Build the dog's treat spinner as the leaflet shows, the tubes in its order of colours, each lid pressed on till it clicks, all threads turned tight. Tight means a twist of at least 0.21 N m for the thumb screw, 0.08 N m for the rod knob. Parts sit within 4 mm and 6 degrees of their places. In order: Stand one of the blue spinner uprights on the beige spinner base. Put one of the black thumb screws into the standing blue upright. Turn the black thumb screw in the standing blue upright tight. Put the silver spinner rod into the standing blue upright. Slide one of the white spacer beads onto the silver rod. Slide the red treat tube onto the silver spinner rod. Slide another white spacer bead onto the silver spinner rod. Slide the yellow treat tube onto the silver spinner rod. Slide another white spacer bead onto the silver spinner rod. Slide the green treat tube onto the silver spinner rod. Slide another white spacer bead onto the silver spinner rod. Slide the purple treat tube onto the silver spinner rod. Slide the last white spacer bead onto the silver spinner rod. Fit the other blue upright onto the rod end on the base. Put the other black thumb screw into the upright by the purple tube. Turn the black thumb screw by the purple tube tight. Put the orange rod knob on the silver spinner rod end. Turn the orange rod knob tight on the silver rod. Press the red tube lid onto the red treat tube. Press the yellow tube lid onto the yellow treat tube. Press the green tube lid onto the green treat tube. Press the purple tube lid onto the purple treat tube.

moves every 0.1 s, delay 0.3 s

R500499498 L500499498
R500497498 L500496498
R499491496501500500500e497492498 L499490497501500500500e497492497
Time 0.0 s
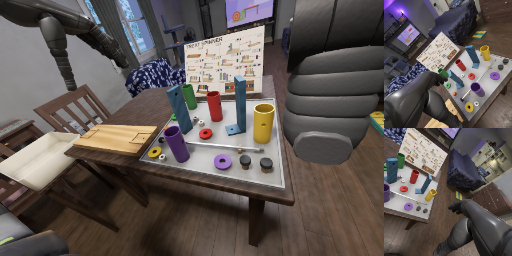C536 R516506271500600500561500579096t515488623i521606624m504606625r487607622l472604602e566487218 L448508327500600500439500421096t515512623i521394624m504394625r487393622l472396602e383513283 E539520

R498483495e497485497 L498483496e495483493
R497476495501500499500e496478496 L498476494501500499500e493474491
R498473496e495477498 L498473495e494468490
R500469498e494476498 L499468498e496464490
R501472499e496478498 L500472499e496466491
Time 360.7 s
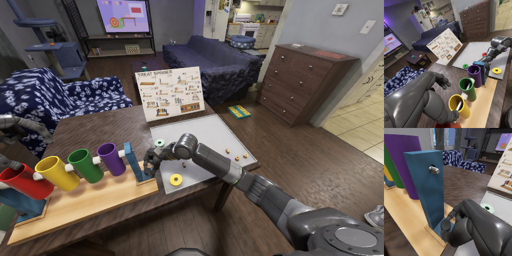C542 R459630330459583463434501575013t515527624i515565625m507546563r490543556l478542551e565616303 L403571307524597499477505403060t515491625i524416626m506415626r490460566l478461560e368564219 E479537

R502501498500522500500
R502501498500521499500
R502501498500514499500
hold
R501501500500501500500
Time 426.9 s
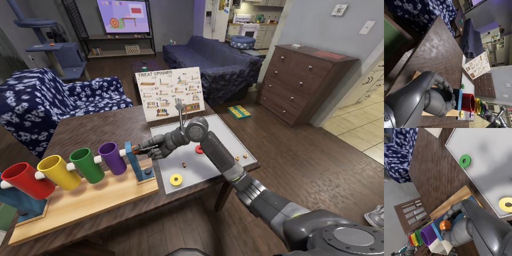C541 R457594329408500462483589541020t513529624i523563625m506564625r490542556l478541551e558619301 L369594293593500537530442424015t517468624i524438625m506438625r490457556l478458551e372573189 E479537

R501500500487500494500
R501500500489500495500
hold
Lt496475490
R501500500499500500500
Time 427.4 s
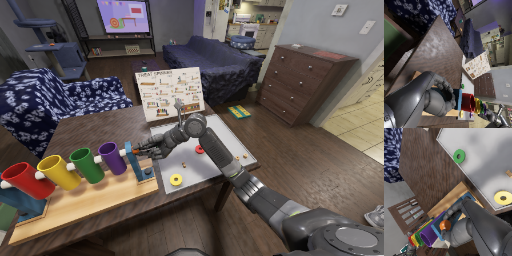C541 R457594329408500462488595530019t514529624i523563625m506564625r490543556l478541551e556617303 L369594293593500537530442424015t517468624i524438625m506438625r490457556l478458551e372573189 E479537

hold
Rt504510497i499497499m500495498
Rt501500500i500500501m500499500 Lt495475490
Rt500499500i500501500m500501500
Rt500499500i500502500m500502500
Rt501499500i500503500m500502500
Rt501498500i500503500m500503500
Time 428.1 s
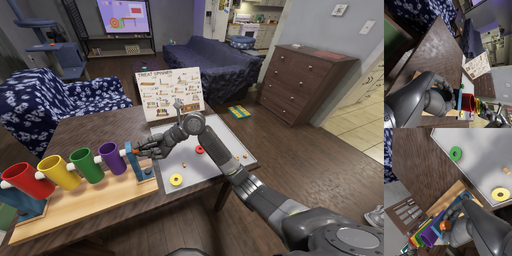C542 R456595329408500462490596526021t513528624i523564625m506564625r490543556l478541551e555616304 L369594293593500537530442424015t517468624i524438625m506438625r490457556l478458551e372573189 E479537

Rt501493500i500507500m500507500r500498503l500500502
Rt501494500r500497504l500499503
Rt501496500r500498507l501498506
Lt501475490
Rr500500504l500500503
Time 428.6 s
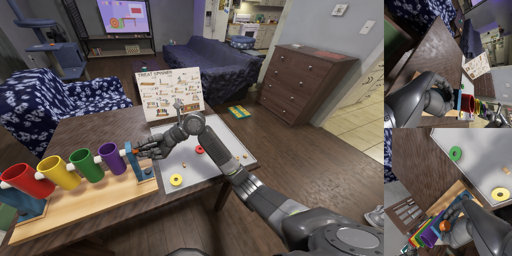C542 R456595329408500462490596525030t514524624i523569625m506569625r490543557l478541552e555616304 L369594293593500537530443424015t513468624i524439625m506437625r490457556l478458551e371573189 E479537

Rr500500502l500500502
Rr500500502l500500502
Lt502475490
hold
Lt502481493i498509496m500508497
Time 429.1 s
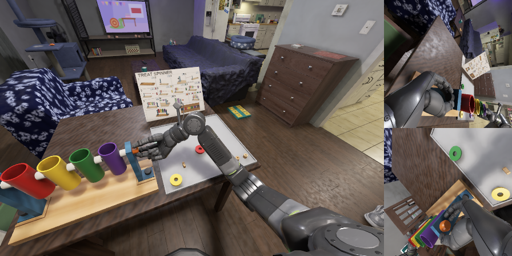C542 R456595329408500462490596525038t515520624i523573625m506573625r490540564l478540558e555616304 L369594293593500537530443424015t513468624i524439625m506437625r490457556l478458551e371573189 E479537

Lt500493498i499503499m500503499
Lt500501500i500499500m500499500
Li500499500m500498500
Lt499501500i500498500m500498500
Lt499501500i500498500m500497500
R502499500 Lt500506499i500494500m500495500r500501501l500501501
Lt501508499i500492500m500494500r501503503
Lt502506500i500494501m500496500r500502506l501502505
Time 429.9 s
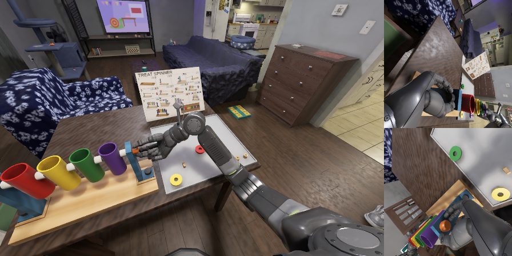C542 R456595329408500462490596525038t515520624i523573625m506573625r490540566l479539559e555616303 L369594293593500537530443424021t513471624i524437625m506434625r490457556l478458551e372573189 E479537

Lr500501504l501501504
Lr500500503
Lt500499500r500500502l501501504
Lt500499500r500500502l501501504
Li499499500r500500502
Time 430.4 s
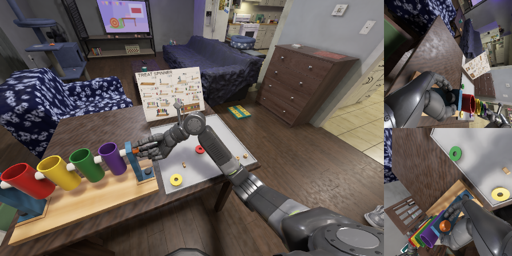C542 R457595329408500462490596525038t515520624i523573625m506573625r490540566l479539559e555616304 L369594293593500537530443424035t515479624i524430626m506429625r490460561l478460555e372573189 E479537

Lr500500502
Lr500500502
R505499502502499499500t500494500i500507500m500506500 L497499498i500499500r500500502
R513499506505496498500t500489500i500512500m500512500 L489499495e502510503
R523498510509493496500t500485500i500515500m500515500 L478499491e502513507
R531497514512490495500 L470499487e501512510
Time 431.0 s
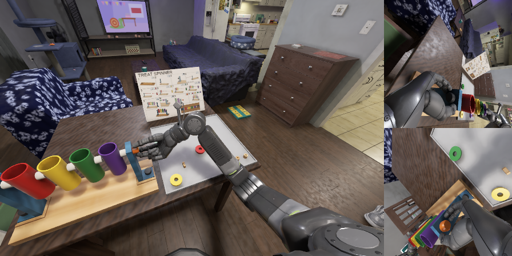C542 R457595329408500462490596526038t515520624i523573625m506573625r490540566l479539559e556616304 L369594293593500537530443424034t515478624i523429625m506429625r490460565l479461559e372573189 E479537

R535497516515489494500 L469499486
R535499516515489494500 L474499488
R531501515515489494500 L483499492
R528502515515488494500 L492498496
R526504514515488494500
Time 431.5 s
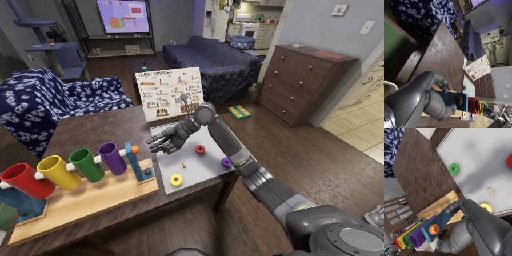C542 R470595335414516451492590542070t515504624i524589625m506589625r490540566l479539559e563611308 L356595288593500537530443424034t515478624i523428626m506428625r490460566l479461559e372577192 E479537

R523506513515489494500
R521508512515489494500
R519508513515489494500
R518509512515488493500
R517510512515488493500
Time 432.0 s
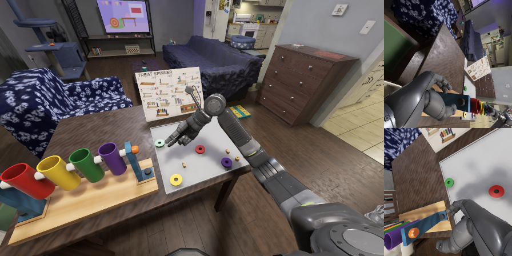C542 R483598342428538442491578562070t515504624i524589625m506589625r490540566l479539559e571604312 L352594287593500537530443424034t515478624i523428626m506428625r490460566l479461559e372578195 E479537

R516511511515489494500
R515511511516489494500
R514512510516489494500
R514512511515489494500
R514512510515489494500
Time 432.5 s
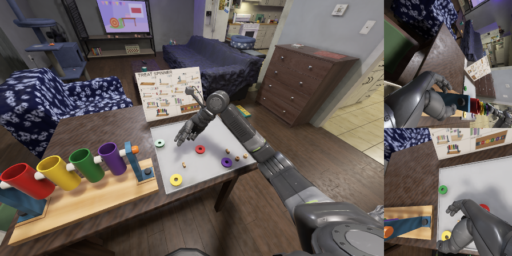C542 R492604348445560442485561577070t515504624i524589625m506589625r490540566l479539559e576600314 L352594287593500537530443424034t515478624i523428626m506428625r490460566l479461559e372578195 E479537

R515512511515489494500
R514512510515489494500
R514513509515489494500
R514513509516489493500
R514512509515489494500
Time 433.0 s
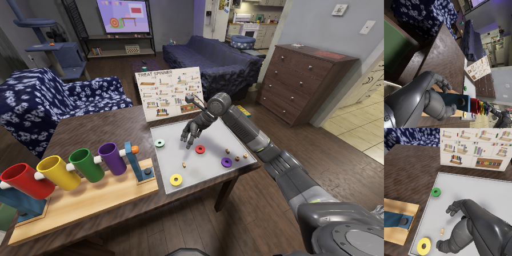C542 R499611353463579451474542587070t515504624i524589625m506589625r490540566l479539559e581597314 L352594287593500537530443424034t515478624i523428626m506428625r490460566l479461559e372578195 E479537

R515512510515489494500
R515513509515488494500
R515513509515488494500
R514513509515489494500
R514513509515489494500
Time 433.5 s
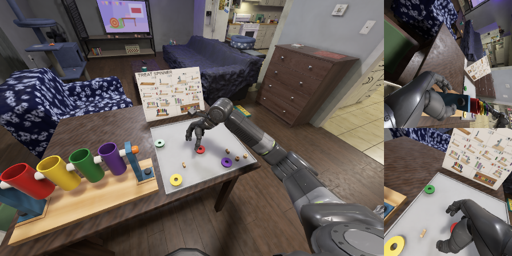C542 R506618359481593468461523589070t515504624i524589625m506589625r490540566l479539559e586596312 L352594287593500537530443424034t515478624i523428626m506428625r490460566l479461559e372578195 E479537

R515514509516489494500
R514512509514490494500
R512511507512491495500
R508507505508494497500
hold
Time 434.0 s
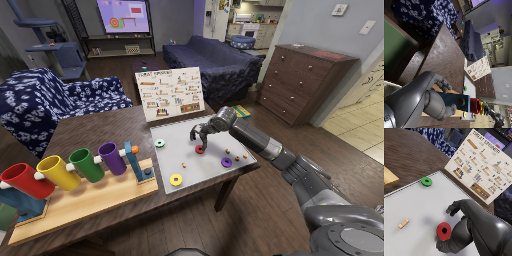C542 R513625365495599491445505583070t515504624i524589625m506589625r490540566l479539559e593596308 L352594286593500537530443424034t515478624i523428626m506428625r490460566l479461559e371578195 E479537

hold
hold
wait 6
R502513500
R502525501
R503528501
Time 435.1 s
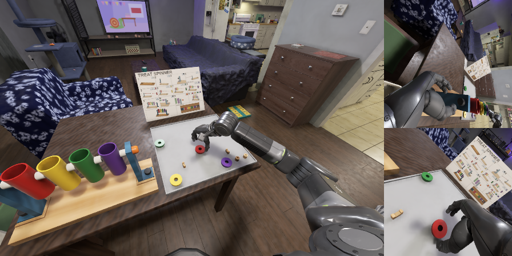C542 R516628367500600500440500580070t515504624i524589625m506589625r490540566l479539559e596596306 L352594287593500537530443424034t515478624i523428626m506428625r490460566l479461559e371578195 E479537

R502518500501499500500
R501509500
hold
R501500500
Rt500504500i500496500m500497500
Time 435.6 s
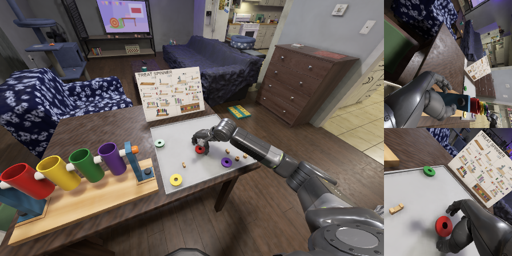C542 R516637367500600500439500579070t515504624i524589625m506589625r490540566l479539559e596599304 L352594286593500537530443424034t515478624i523428626m506428625r490460566l479461559e371578195 E479537

Rt500510500i500491500m500492500
Rt500513500i500487500m500488500
Rt500512500i500487500m500488500
Rt500510500i500493500m500489500
Rt501506500i500498500m500499500
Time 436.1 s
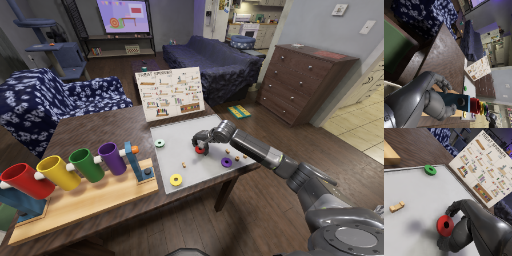C542 R516638367500600501439499579058t515510624i524583625m506584625r490540566l479539559e596599303 L352594287593500537530443424034t515478624i523428626m506428625r490460566l479461559e371578195 E479537

Rt502517497i499494499m500496498r500500497l500500498
Rt503528494i499488498m500491497l501500497
Ri498487498m500490497r500500497
Rt502529493i498482497m500485496r500500497l501501498
Rr500500497l500500498
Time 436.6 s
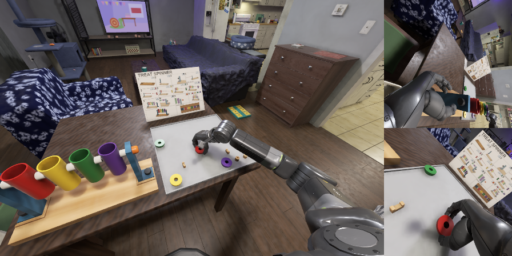C542 R516638367500600501439499579046t515517624i524578625m506577625r490540564l478539558e596599303 L352594287593500537530443424034t515478624i523428626m506428625r490460566l479461559e371578195 E479537

Rm500486496r500500497l500500498
Rr500500497l500500498
hold
R501491500t503529492r500501498l500501498
R501477499
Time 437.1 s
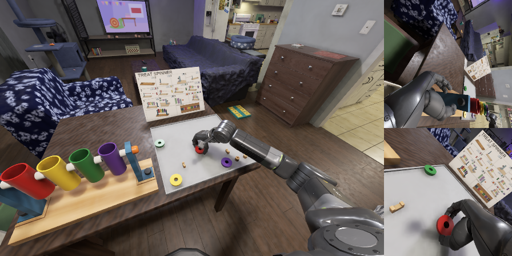C542 R516638367500600501439499579044t514517624i524577626m506576625r490540560l479540554e596599303 L352594287593500537530443424034t515478624i523428626m506428625r490460566l479461559e371578195 E479537

R501465500
R501462500r499501499l500501499
R501469500
R501483499
Rt504529493r500501499l500500499
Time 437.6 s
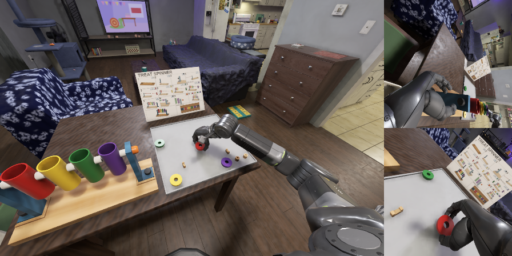C542 R516629367500600501439499579044t514517624i524577626m506576625r490541557l479541552e596597305 L352594287593500537530443424034t515478624i523428626m506428625r490460566l479461559e371578195 E479537

R501499500
hold
hold
hold
B499503500
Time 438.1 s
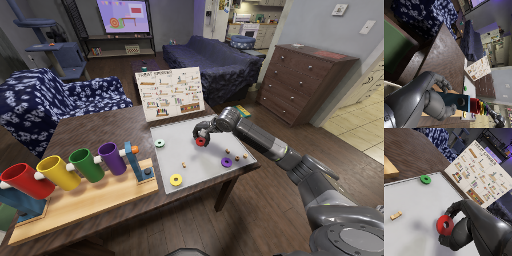C542 R516623367500600501439499579044t515517624i524577626m506576625r490543556l478542551e596594307 L352594287593500537530443424034t515478624i523428626m506428625r490460566l479461559e371578195 E479537

B495514500
B491528499
B486541499
B483550499
R498498498 B481554499
B482553499
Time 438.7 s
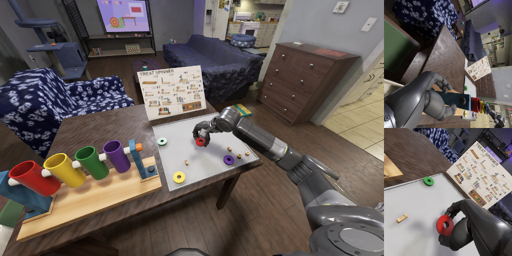C542 R516623366499600500439499579044t515517624i524577626m506576625r490543556l478542551e596594307 L352594286593500537530443424034t515478624i523428626m506428625r490460566l479461559e371578195 E479537

B485546499
B488536499
B492523499
hold
hold
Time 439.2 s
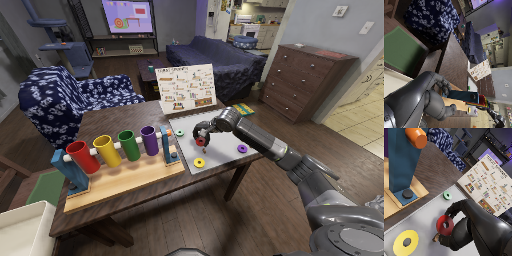C541 R517623367500600501439499579044t515517624i524577626m506576625r490543556l478542551e599594309 L353595287593499537530443424034t515478624i523428626m506428625r490460566l479461559e374578197 E479537

hold
hold
hold
hold
hold
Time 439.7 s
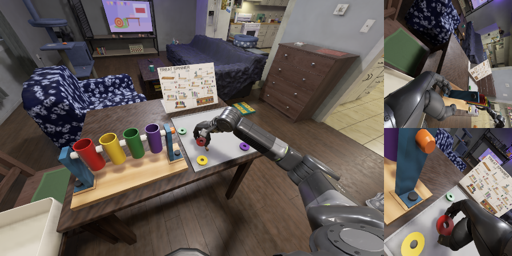C542 R517623367500600500439500579044t515517624i524577626m506576625r490543556l478542551e596594306 L352594287593500537530443424034t515478624i523428626m506428625r490460566l479461559e371578194 E479537

hold
hold
E512500
E537499
E565499
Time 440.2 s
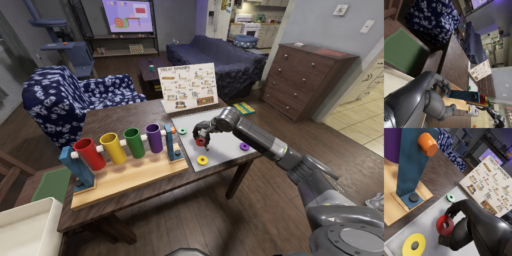C542 R516623367500600501439499579044t515517624i524577626m506576625r490543556l478542551e596594307 L352594287593500537530443424034t515478624i523428626m506428625r490460566l479461559e371578195 E479537

E581498
E574499
hold
hold
hold
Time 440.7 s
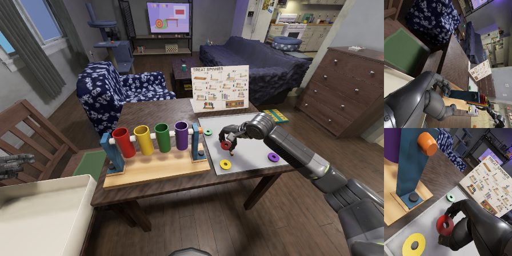C542 R550623359500600501460499592044t515517624i524577626m506576625r490543556l478542551e612594281 L371594322599500513510443419034t515478624i523428626m506428625r490460566l479461559e367578228 E493536

hold
hold
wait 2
R491491506500499500500
R480483513
R469474522500498500500t503529492i498483496m500488497
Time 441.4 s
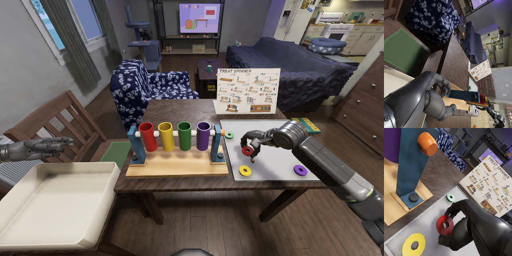C542 R565623352500600501472499596044t515517624i524577626m506576625r490543556l478542551e617594267 L383594336600500501500443418034t515478624i523428626m506428625r490460566l479461559e367578244 E500536

R463469526500497500500
R459466528500497500500
R459465528500497500500
R459465528500497500500
R460465528501497500500
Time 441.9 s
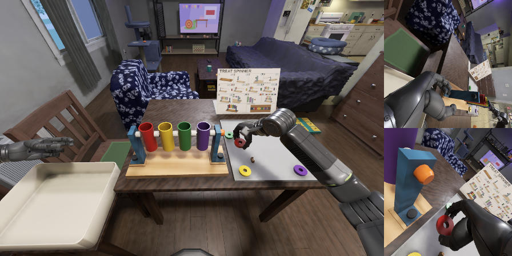C542 R554614359500600500469500595044t515517624i524577625m506576625r490543556l478542551e608593279 L383594336600500501500443418034t515478624i523428626m506428625r490460566l479461559e367578244 E500536

R459465528501497500500
R460465528500497500500
R459465528500497500500
R458466525501497500500
R454467518501497500500
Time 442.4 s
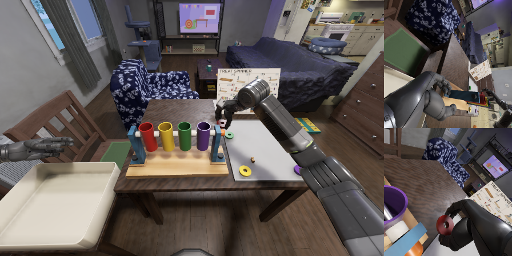C542 R534598374500600500464500593044t515517624i524577625m506576625r490543556l478542551e589584298 L383594336600500501500443418034t515478624i523428626m506428625r490460566l479461559e368578244 E500536

R451469508501496501500
R449474494501496501500
R449480481501496500500
R450486470501497500500e475493502
R452489465501497500500
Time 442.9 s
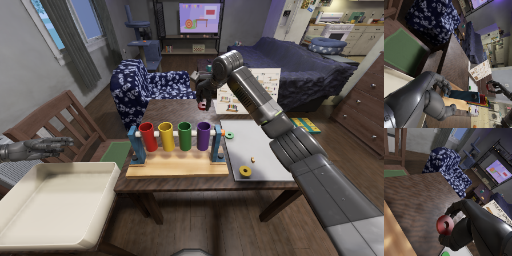C542 R512582384500600499459501591044t515517624i524577625m506576625r490543556l478542551e567569309 L383594336600500501500443418034t515478624i523428626m506428625r490460566l479461559e368578243 E500536

R454490462500497501500
R454491462500497501500e478493501
R454491462500497500500e483483501
R453491462500497500500e484472501
R453492461499496500500e482467500
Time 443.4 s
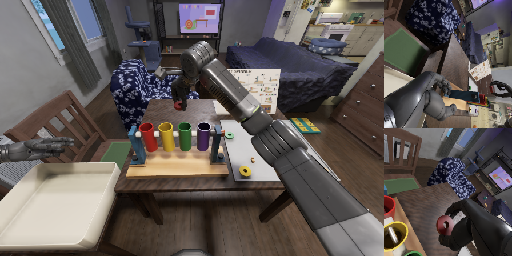C542 R487575372500600501454500589044t515517624i524577625m506576625r490543556l478542551e554566310 L383595336600500501500443418034t515478624i523428626m506428625r490460566l479461559e368578244 E500536

R456497462499497501500e482469499
R469508473500498501500e488481499
R482516484500498501500e495492499
R494514493499499501500e498499500
Re499500500
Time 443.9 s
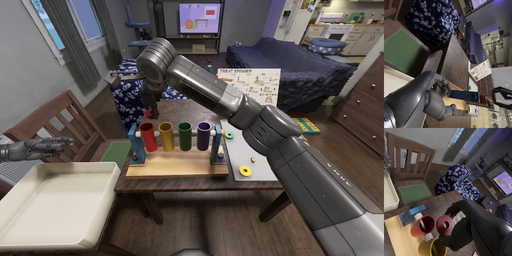C542 R463572353500600500449500586044t515517624i524577625m506576625r490543556l478542551e546553311 L383594336600500501500443418034t515478624i523428626m506428625r490460566l479461559e368578244 E500536

R502500499
hold
hold
hold
hold
